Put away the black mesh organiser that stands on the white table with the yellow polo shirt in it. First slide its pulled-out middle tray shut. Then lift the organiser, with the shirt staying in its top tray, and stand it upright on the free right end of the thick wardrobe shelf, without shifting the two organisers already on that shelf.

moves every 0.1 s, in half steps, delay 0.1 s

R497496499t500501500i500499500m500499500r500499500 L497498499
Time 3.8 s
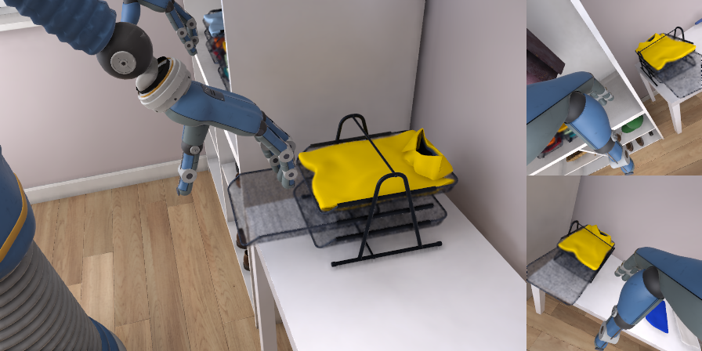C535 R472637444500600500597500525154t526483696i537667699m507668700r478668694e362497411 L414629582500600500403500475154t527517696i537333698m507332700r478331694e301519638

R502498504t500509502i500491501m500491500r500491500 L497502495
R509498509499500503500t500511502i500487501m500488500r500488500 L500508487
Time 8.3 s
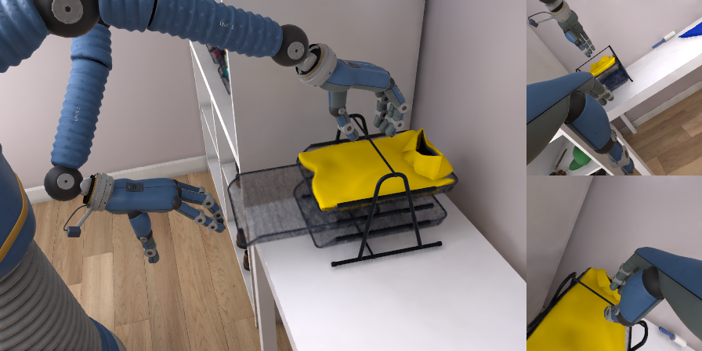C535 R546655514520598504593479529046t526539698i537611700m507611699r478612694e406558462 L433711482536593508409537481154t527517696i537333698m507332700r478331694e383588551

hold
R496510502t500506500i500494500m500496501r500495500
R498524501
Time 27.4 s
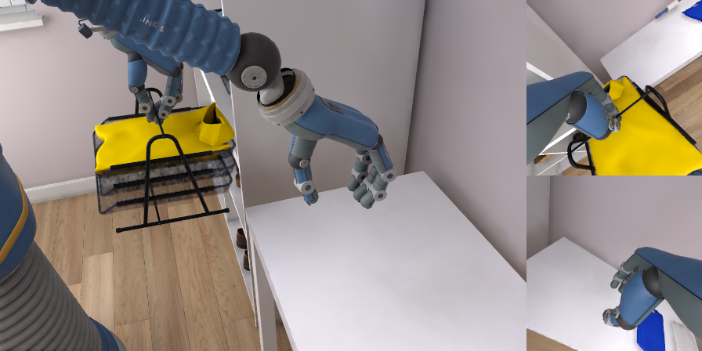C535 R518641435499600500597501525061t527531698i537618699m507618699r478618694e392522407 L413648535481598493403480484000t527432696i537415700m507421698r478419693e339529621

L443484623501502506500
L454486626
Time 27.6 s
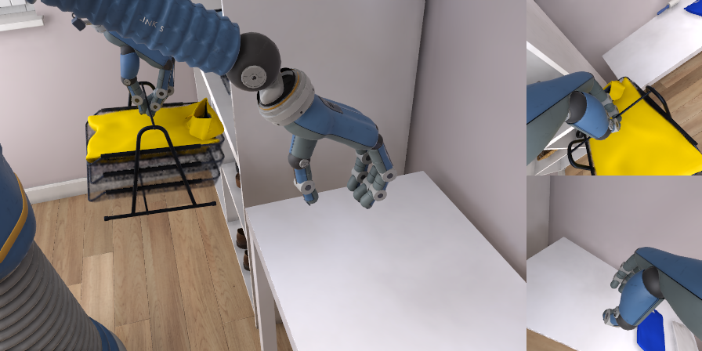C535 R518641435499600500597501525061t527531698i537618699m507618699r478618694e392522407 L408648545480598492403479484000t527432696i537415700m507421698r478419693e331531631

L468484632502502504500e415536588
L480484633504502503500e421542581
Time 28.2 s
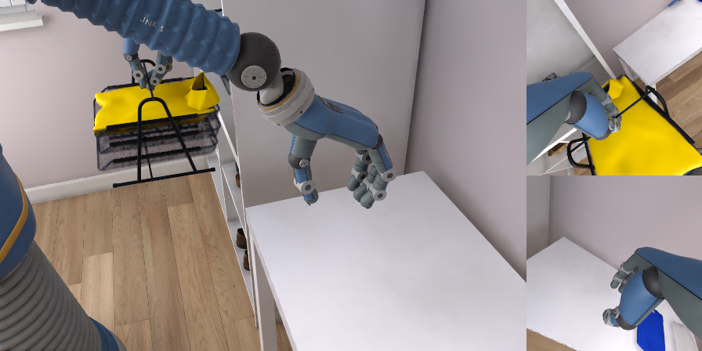C535 R518641436499600500597501525061t527531698i537618699m507618699r478618694e392522407 L405647581481598493403480485000t527432696i537415700m507421698r478419693e306542653

L505484604504496495500
L506484588504494495500
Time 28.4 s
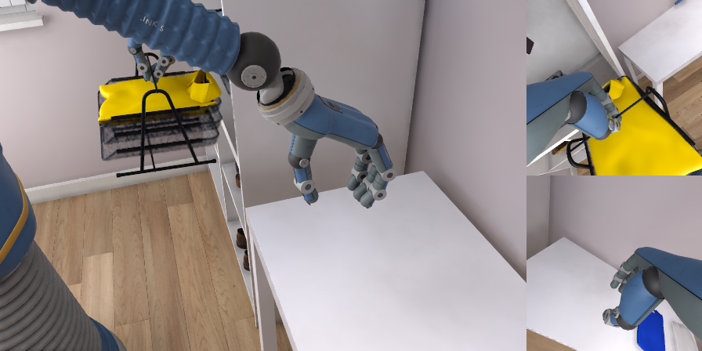C535 R518641436499600500597501525061t527531698i537618699m507618699r478618694e392522407 L405646589482598493403481484000t527432696i537415700m507421698r478419693e303544656

L506486567505494497500
L507484551505494497500
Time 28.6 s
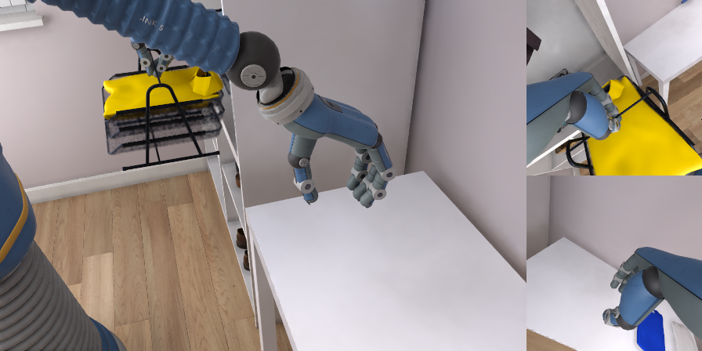C535 R518641436499600500597501525061t527531698i537618699m507618699r478618694e392522407 L406646598484598493403483482000t527432696i537415700m507421698r478419693e296548659

L506486528
hold
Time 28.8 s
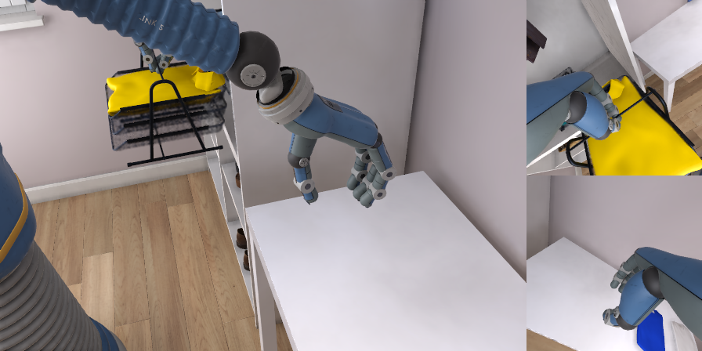C535 R518641436499600500597501525061t527531698i537618699m507618699r478618694e392522407 L407646601484599494403483481000t527431696i537415700m507421698r478419693e295548660

hold
hold
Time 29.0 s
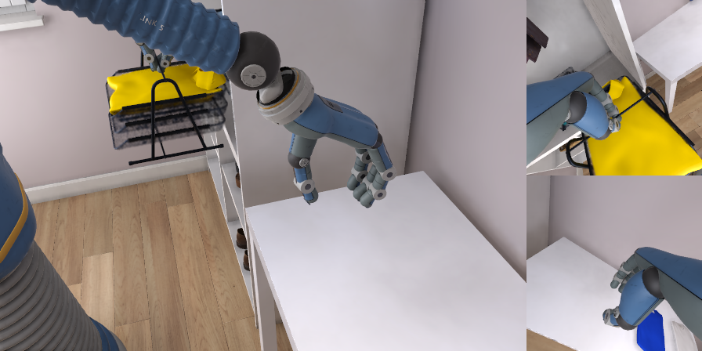C535 R518641436499600500597501525061t527531698i537618699m507618699r478618694e392522407 L407646602484599494403483481000t527431696i537415700m507421698r478419693e295548660

hold
Lt503475489
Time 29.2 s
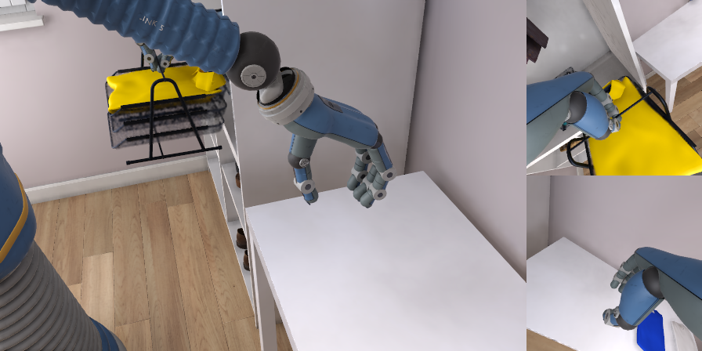C535 R518641436499600500597501525061t527531698i537618699m507618699r478618694e392522407 L407646602484599494403483481000t527431696i537415700m507421698r478418693e295548660

hold
L498488496
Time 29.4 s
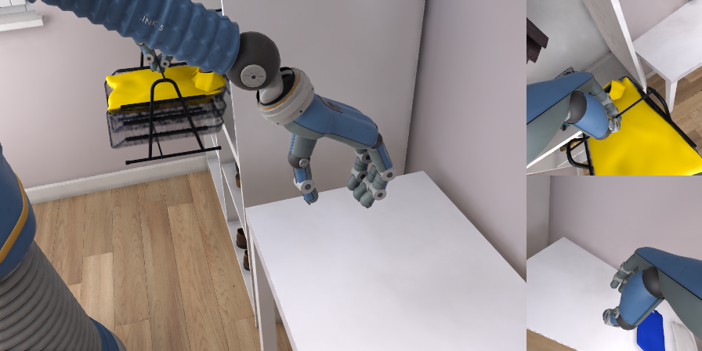C535 R518641436499600500597501525061t527531698i537618699m507618699r478618694e392522407 L407646602484599494403483481000t527431696i537415700m507421698r478419693e295548660

hold
hold
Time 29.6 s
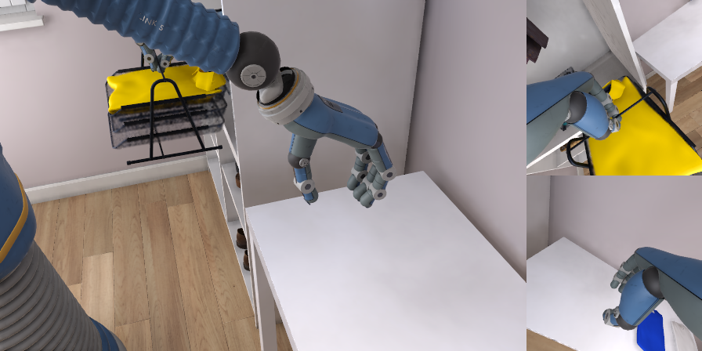C535 R518641436499600500597501525061t527531698i537618699m507618699r478618694e392522407 L407646602484599494403483481000t527431696i537415700m507421698r478418693e295548660

L509486495502502499500
L521486493501504497500
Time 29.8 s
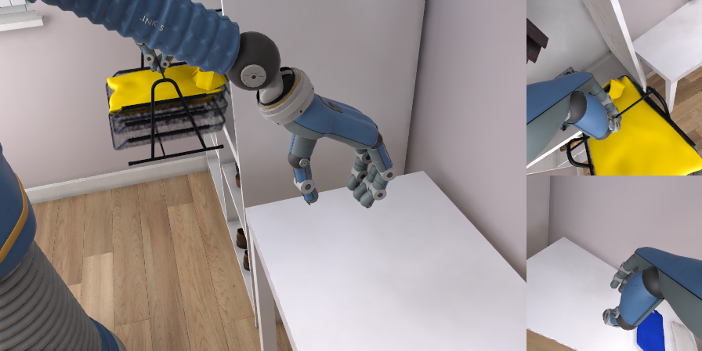C535 R518641436499600500597501525061t527531698i537618699m507618699r478618694e392522407 L407646601484599494403483481000t527431696i537415700m507421698r478419693e295548660

L536484492501504497500e542500489
L548484493500506496500e550502487
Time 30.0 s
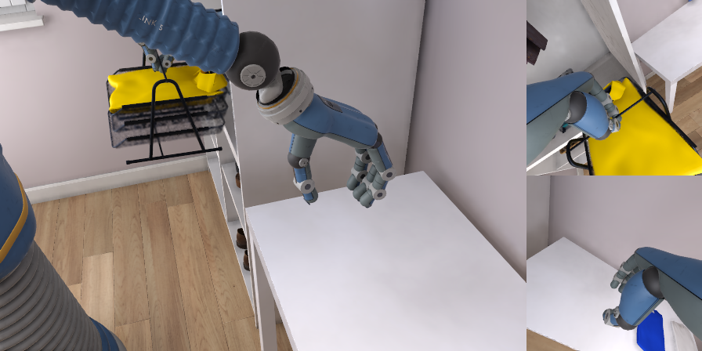C535 R518641436499600500597501525061t527531698i537618699m507618699r478618694e392522407 L410646601485599495403484482000t527431696i537415700m507421698r478419693e298548659

L562484497499506494500e554500483
L574484504501504493500
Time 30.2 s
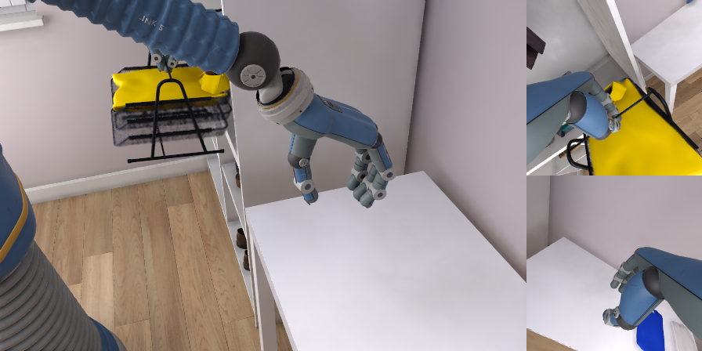C535 R519641436499600500597501525061t527531698i537618699m507618699r478618694e392522407 L416646600485599495402485484000t527431696i537415700m507421698r478419693e302548658

L588484512502502492500
L599484520502500490500
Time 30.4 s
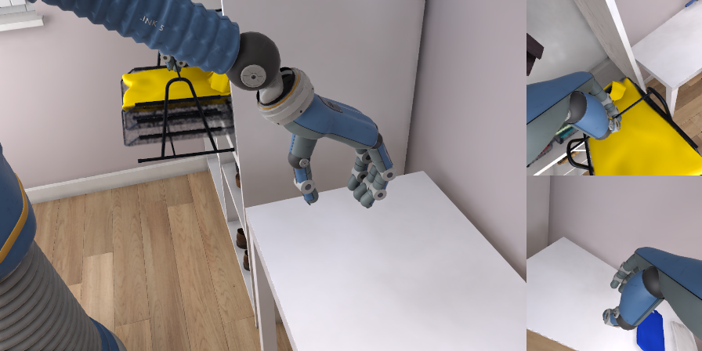C535 R518641436499600500597501525061t527531698i537618699m507618699r478618694e392522407 L423646601486599495402486485000t527431696i537415700m507421698r478418693e307547656

L612484527503500489500e580508471
L616484531503500489500e583516469
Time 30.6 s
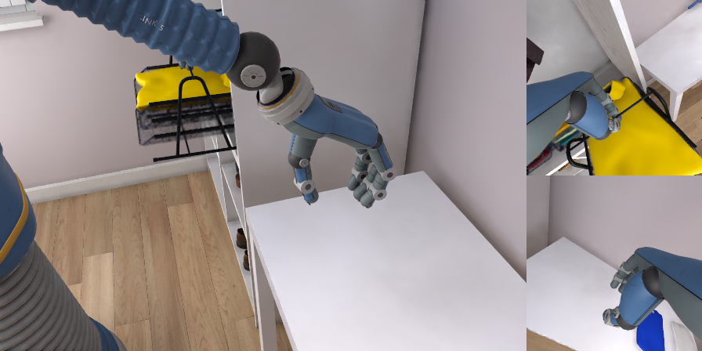C535 R519641436499600500597501525061t527531698i537618699m507618699r478618694e392522407 L431645603487599495402487486000t527431696i537415700m507421698r478419693e310546654

L621484531502500487500e588518465
L622486533504498486500e588520460
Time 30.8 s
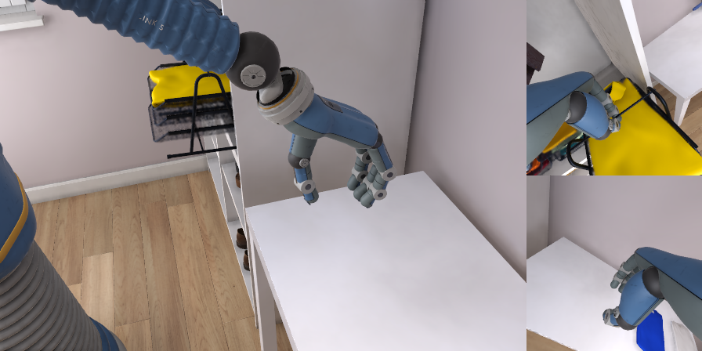C535 R519641436500600500597501525061t527531698i537618699m507618699r478618694e392522407 L444645606489599495402489486000t527431696i537415700m507421698r478419693e320548650

L624486534504498486500e588524458
L624486534504498486500
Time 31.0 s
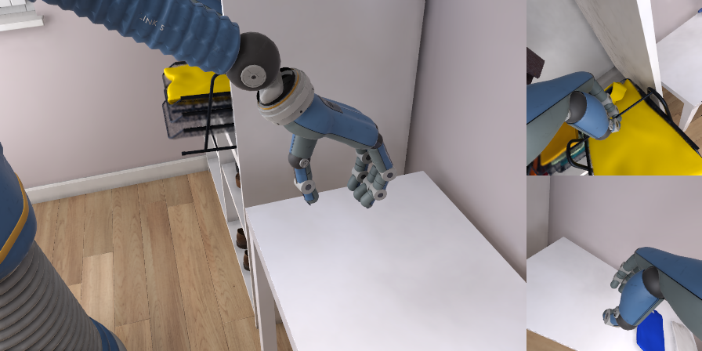C535 R519641436500600500597500525061t527531698i537618699m507618699r478618694e392521407 L456646610491600496401491486000t527431696i537415700m507421698r478419693e327550647

L623486532503498485500
L621488531505498484500
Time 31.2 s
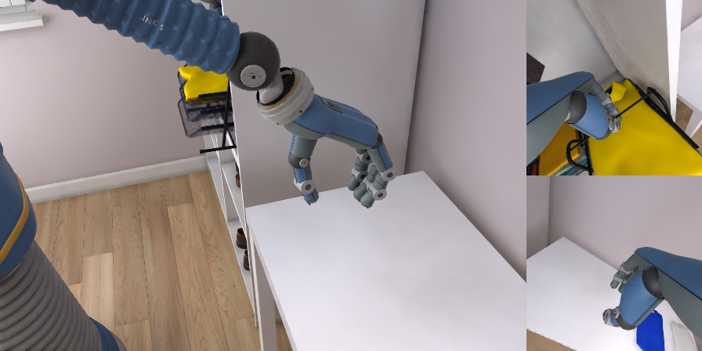C535 R519641436500600500597500525061t527531698i537618699m507618699r478618694e392521407 L467646612493600496401493486000t527431696i537415700m507421698r478419693e335553643

L614488532506498486500e588550449
L606490530506498486500e585554448
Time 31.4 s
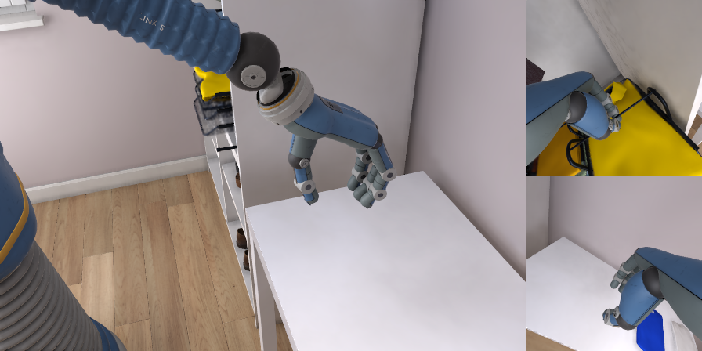C535 R519641436500600500597500525061t527531698i537618699m507618699r478618694e392521407 L479646615496600497401495486000t527431696i537415700m507421698r478419693e342556639

L594492527504498486500
L583496524504498486500
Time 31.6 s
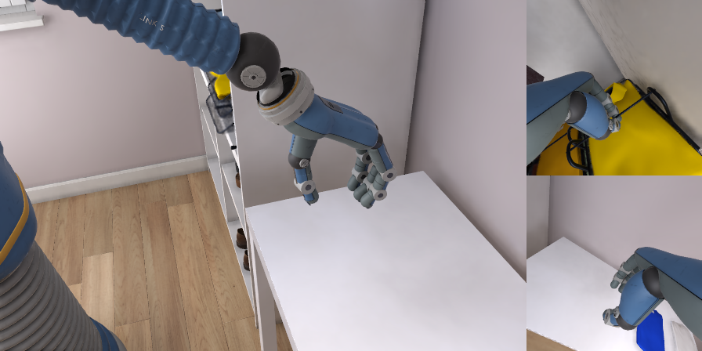C535 R519641436499600500597501525061t527531698i537618699m507618699r478618694e392521407 L488647618497600497401497486000t527431696i537415700m507421698r478419693e348561635

L567494519504498486500
L553494515505498488500
